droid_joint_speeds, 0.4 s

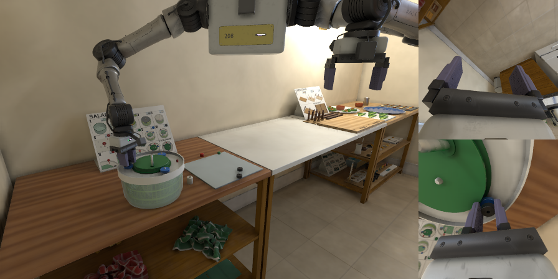R joints 32 64 -77 97 57 -55 147, 361 -411 161, 0 0 -100, 96 -28 0, 25. L joints 59 56 -64 119 75 -98 58, 445 270 445, 0 0 -100, 0 100 0, 94. Torso joints 632. Base. Camera 1057 28 498, -93 -17 -32, -18 98 -1

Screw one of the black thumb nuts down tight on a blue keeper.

[0.00, 0.01, 0.00, 0.00, 0.00, 0.01, 0.01, 0.57, 0.00, 0.00, 0.00, 0.00, 0.00, 0.00, 0.00, 0.00, 0.000, 0.000, 0.000, 0.000]
